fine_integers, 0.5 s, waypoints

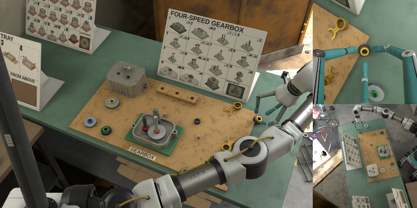R 578 -691 46, 17 34 -92, -42 -82 -38, 40, tips 0 -26 199, 23 13 199, -23 13 199. Base. Camera -278 -378 1157, 64 7 -77, 3 -100 -7
57784,-69095,4606,-26787,6480,-1147,3970,0,-2641,19896,2266,1292,19894,-2282,1299,19876,0,0,0

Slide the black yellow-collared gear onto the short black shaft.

58134,-67917,1746,-26850,6500,-1065,4426,0,-2841,19996,2467,1492,19994,-2482,1399,19976,2,-3,2
